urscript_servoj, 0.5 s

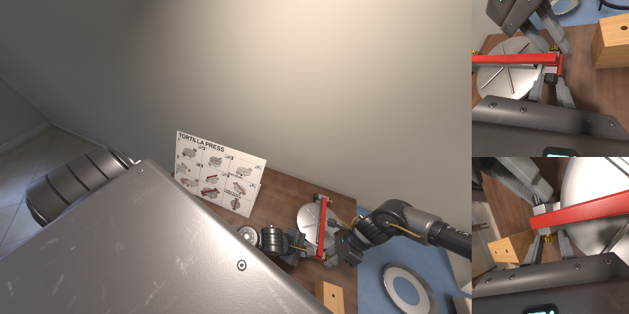R joints 77 22 -123 88 -57 19 -125, 377 -183 45, -49 14 -86, 86 22 -46, 30. L joints 0 6 -55 104 -2 -49 152, 358 -109 49, 46 -62 -64, -88 -23 -41, 25. Torso joints 909. Base. Camera 111 48 748, 49 38 -78, 62 -79 0
servoj([1.3421, 0.3857, -2.1390, 1.5394, -0.9894, 0.3396, -2.1867]) # right
rq_move(186) # right
servoj([-0.0031, 0.1054, -0.9575, 1.8173, -0.0263, -0.8538, 2.6612]) # left
rq_move(198) # left
set_torso([0.909])
set_base([0.000, 0.000, 0.0000])

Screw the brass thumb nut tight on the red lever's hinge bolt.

servoj([1.3657, 0.5536, -2.1258, 1.8906, -0.8282, -0.1091, -2.1375]) # right
servoj([-0.0046, 0.1074, -0.9583, 1.8179, -0.0261, -0.8532, 2.6600]) # left
rq_move(255) # left
set_base([0.000, 0.000, -0.0002])
